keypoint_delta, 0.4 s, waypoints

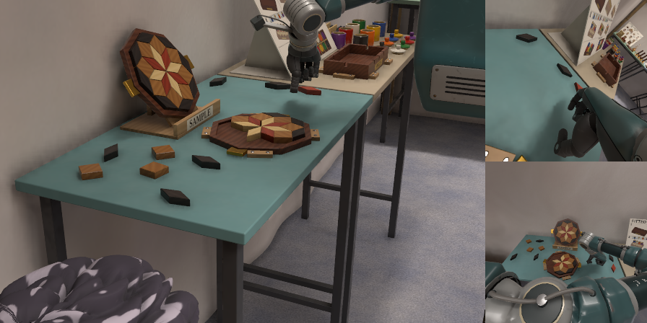R 128 441 1469, -2 100 -8, 13 9 99, 24, tips 17 20 106, 16 74 107, 7 44 74, -10 40 65, -21 39 59. Base. Camera 479, 0 39 92, 100 -1 0

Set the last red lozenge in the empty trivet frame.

R545516602499505516509498523t499499500i500500500m500500501r500500501l500500500 B500500500
